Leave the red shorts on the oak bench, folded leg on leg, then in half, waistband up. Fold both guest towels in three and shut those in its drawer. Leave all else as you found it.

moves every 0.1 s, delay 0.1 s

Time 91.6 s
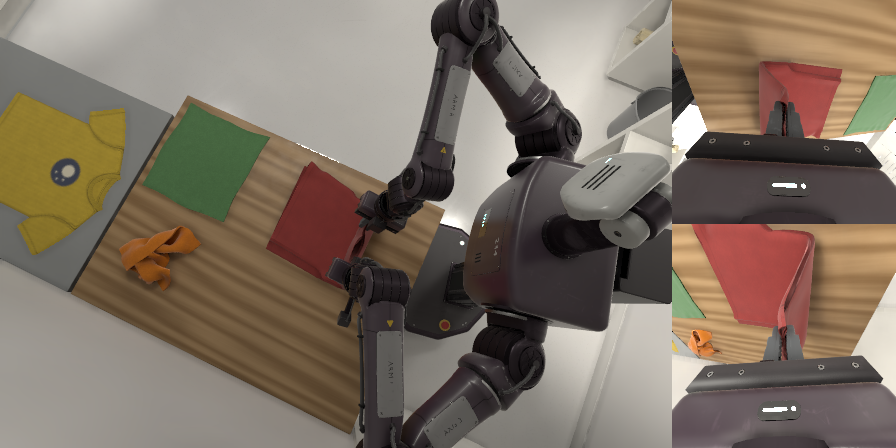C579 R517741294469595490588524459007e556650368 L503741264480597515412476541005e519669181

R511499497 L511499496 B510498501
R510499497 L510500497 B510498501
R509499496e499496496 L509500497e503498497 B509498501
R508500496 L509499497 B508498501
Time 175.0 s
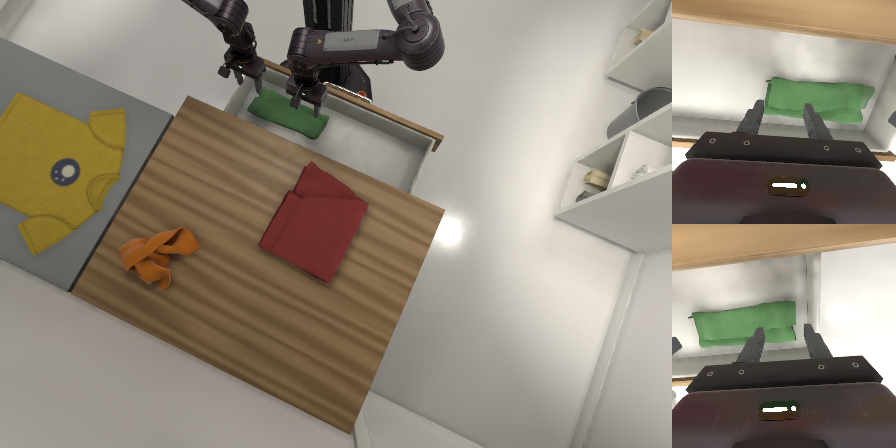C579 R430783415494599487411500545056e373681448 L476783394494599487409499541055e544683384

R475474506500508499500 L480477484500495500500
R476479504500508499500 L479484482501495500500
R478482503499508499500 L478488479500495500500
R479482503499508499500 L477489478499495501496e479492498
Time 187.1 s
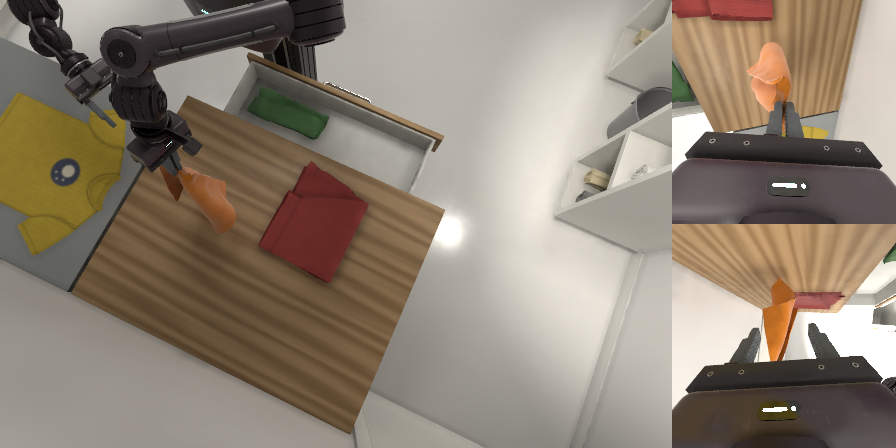C579 R366731363562549439563516576069e316688483 L413699317489597479447476419004e490631359

R503495498501504487500 L510479509499491502500
R503496499501503490500 L508485507500493502500
R502497499501501493500 L506490505500495501500
R502498499501501496500 L504494502
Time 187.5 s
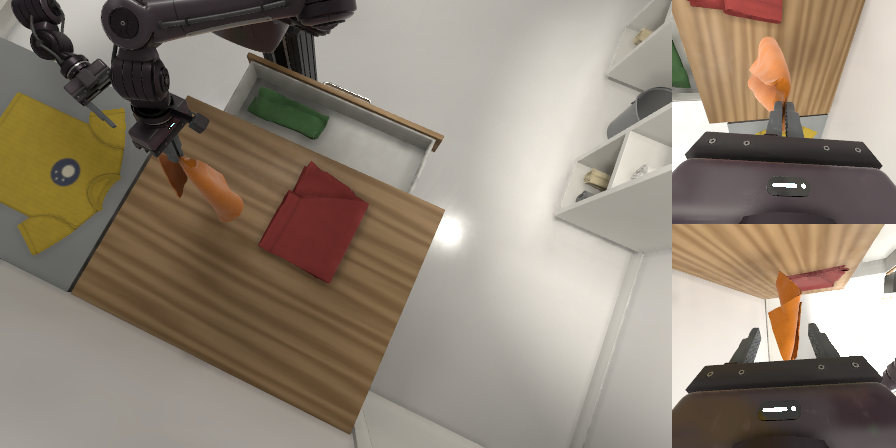C579 R367729363567539437568502573069e316689484 L416691321489597477458474413004e495628364

hold
hold
hold
hold
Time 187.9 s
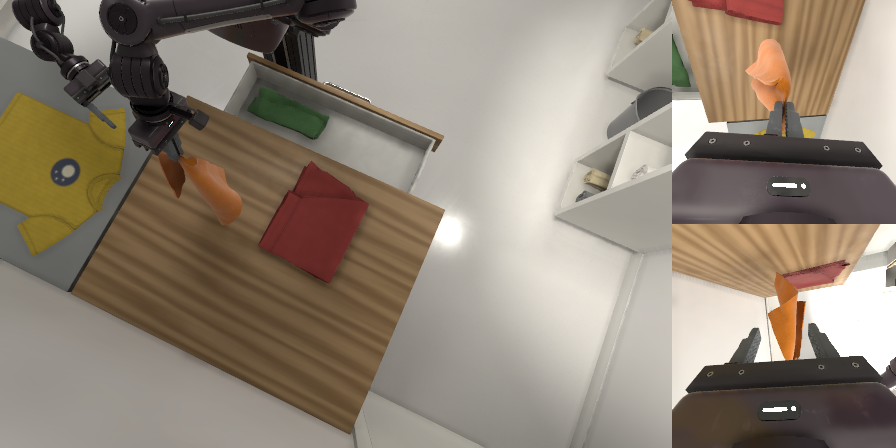C579 R367729362568537437568500573069e316689484 L417690321489597476459474413004e495627365

hold
R502499500
R503499500
L502500501500499501500
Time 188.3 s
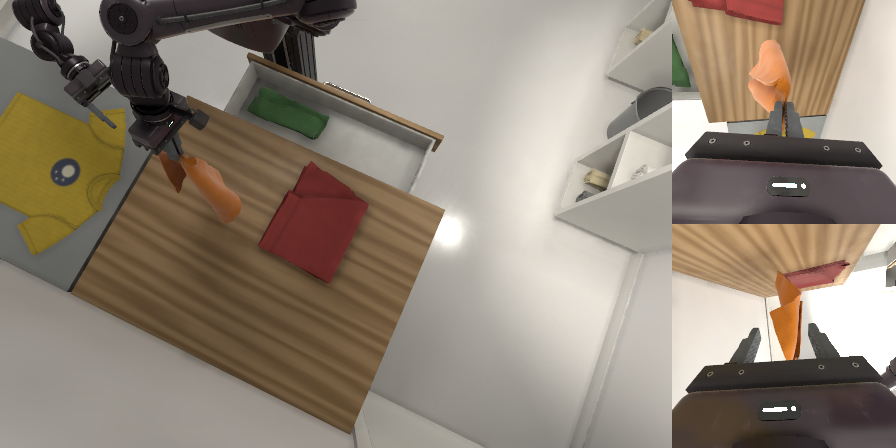C579 R367729362568537437568500573069e316689484 L417690321489597476459474413004e495627365

hold
hold
hold
hold
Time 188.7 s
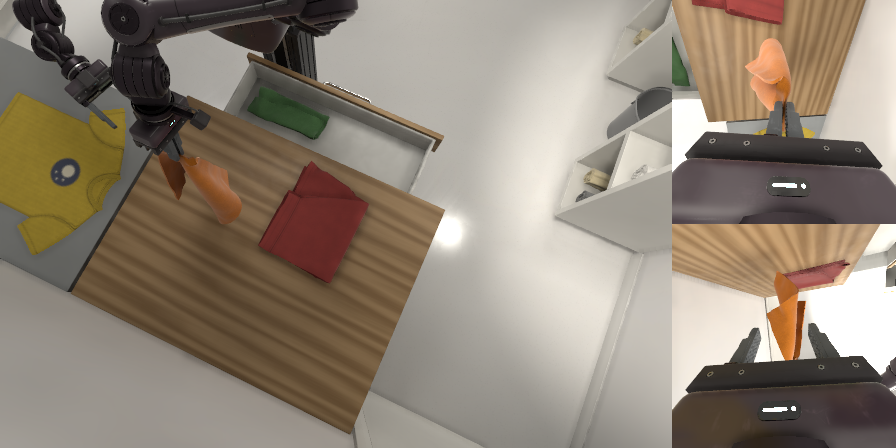C579 R367729362568537437568500573069e316689483 L417690321489597476459474412004e495627365

hold
R501499501
hold
hold
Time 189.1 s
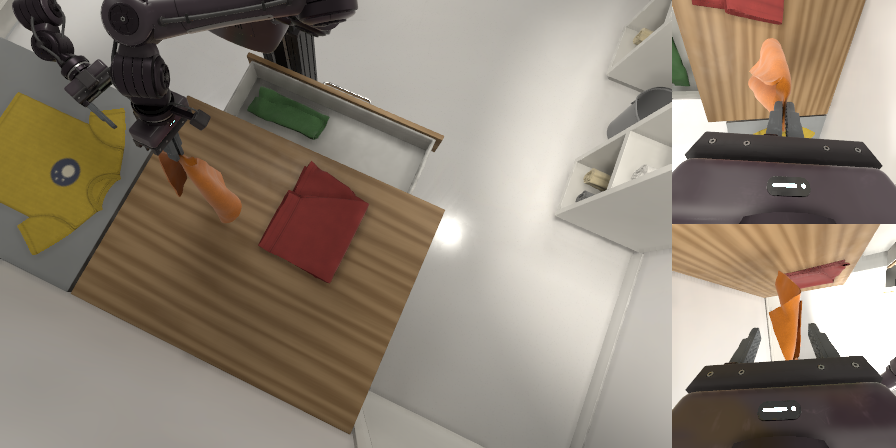C579 R367729362568537437568500573069e316689484 L417690321489597476459474412004e495627365

hold
hold
hold
hold
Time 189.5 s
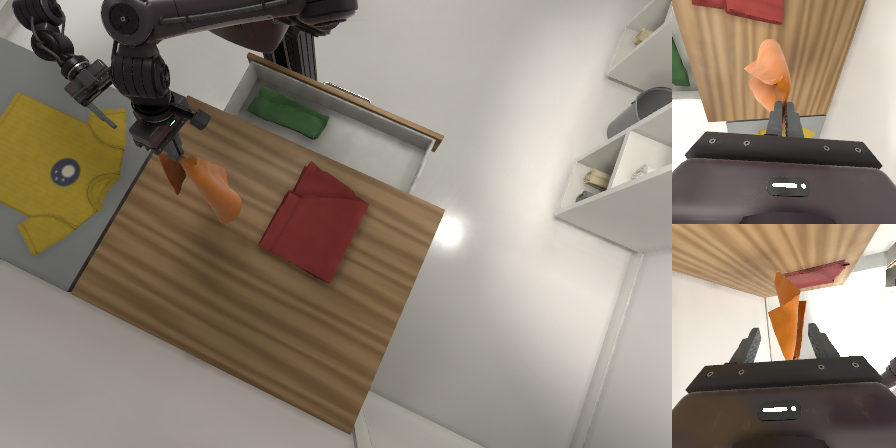C579 R367729362568537437568500573069e316689484 L417690321489597476459474412004e495627365

hold
hold
hold
hold
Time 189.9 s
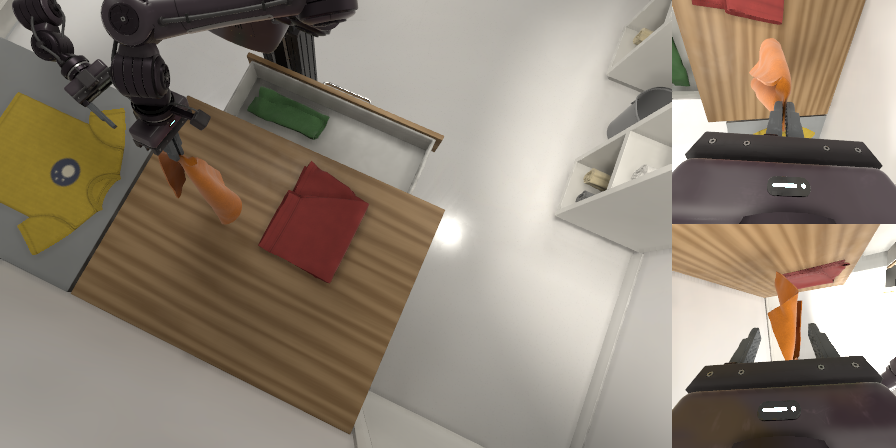C579 R367729362568537437568500573069e316689484 L417690321489597476459474412004e495627365

hold
hold
hold
hold
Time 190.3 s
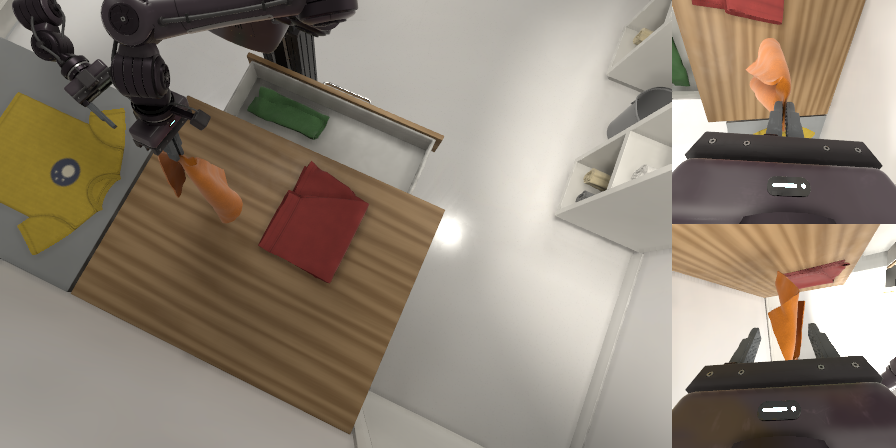C579 R367729362568537437568500573069e316689484 L417690321489597476459474412004e495627365

hold
hold
hold
hold
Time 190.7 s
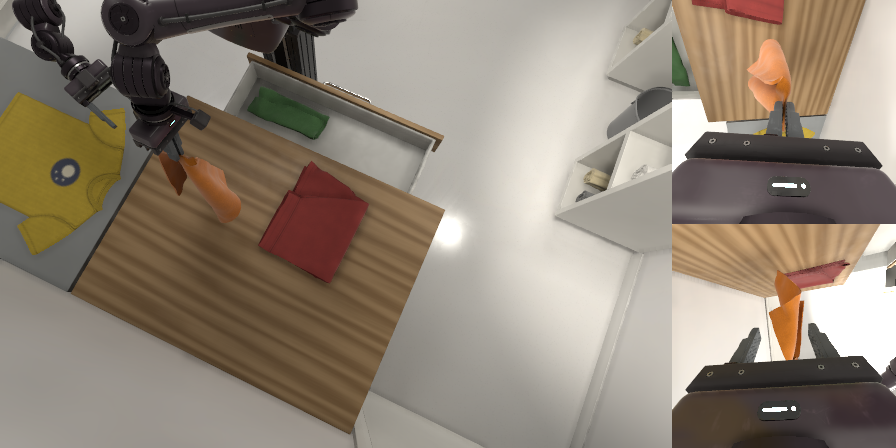C579 R367729362568537437568500573069e316689484 L417690321489597476459474412004e495627365

hold
hold
hold
hold
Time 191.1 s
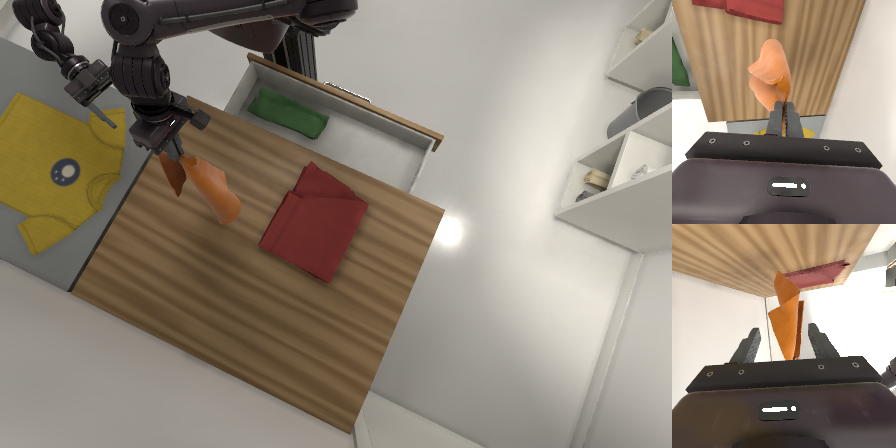C579 R367729362568537437568500573069e316689484 L417690321489597476459474412004e495627365

hold
hold
hold
R502500501 L501499501500504499500
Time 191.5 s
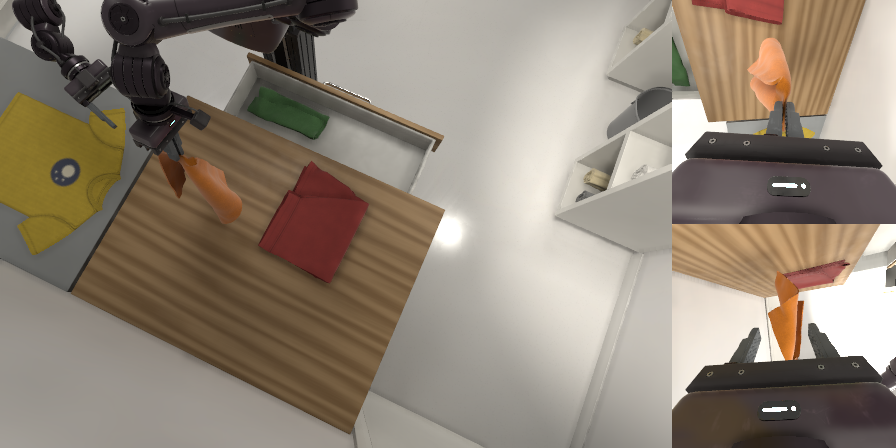C579 R367729362568537437568500573069e316689484 L417690321489597476459474412004e495627365

R504501500499499500500 L501499500500508498500
R505501500 L500499500499511497500
R505501500499499499500 L500499501499514497500
R506501500 L500499502499516496500
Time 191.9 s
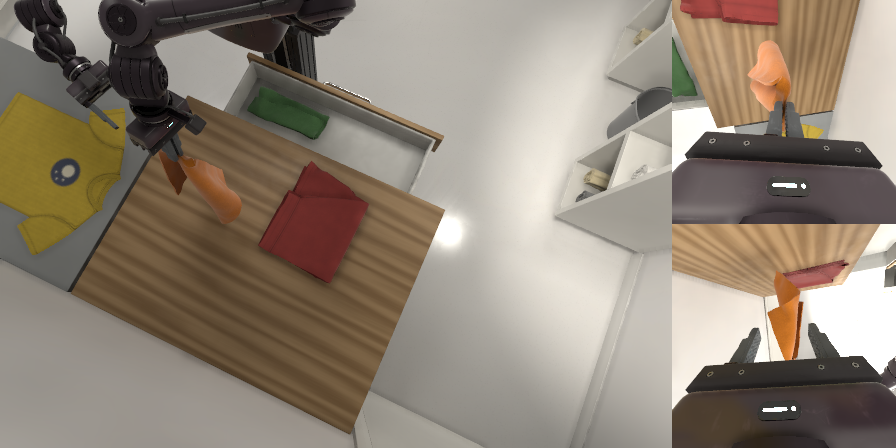C579 R368729362568537437568500574069e316689483 L416690321489597477447475419004e494627365

R507502500 L500499501499517496500
R507502500499500499500 L500500501499517496500e494497505
R506502500 L500500501499517496500
R507501500499499499500 L500499501499517496500
